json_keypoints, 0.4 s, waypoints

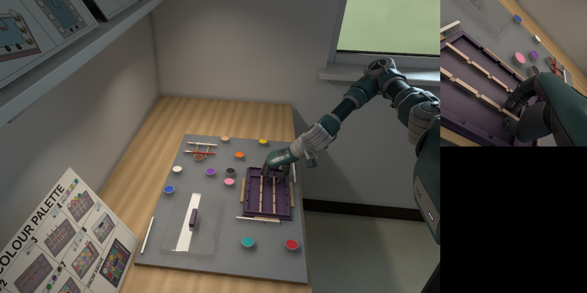R 415 -300 39, 5 -6 -100, 100 0 5, 15, tips 15 32 124, 24 61 125, 6 61 125, -10 41 63, -22 40 56. Base. Camera 491 600 798, 10 -81 -57, -99 -13 1
{"arm": {"points": [408.8, -293.4, 158.6, 397.6, -300.0, 38.0, 432.5, -300.1, 39.9], "thumb": [14.8, 31.5, 124.3], "index": [24.1, 61.4, 125.3], "middle": [6.0, 61.5, 125.4], "ring": [-9.8, 40.7, 62.8], "little": [-21.8, 40.0, 56.2]}, "base": [0.0, 0.0, 0.000]}

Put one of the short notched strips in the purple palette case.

{"arm": {"points": [408.9, -293.2, 160.5, 397.5, -299.8, 39.9, 432.8, -299.9, 41.8], "thumb": [14.8, 31.7, 124.3], "index": [24.0, 61.5, 125.3], "middle": [5.9, 61.3, 125.5], "ring": [-9.8, 40.8, 65.7], "little": [-21.6, 39.9, 58.0]}}
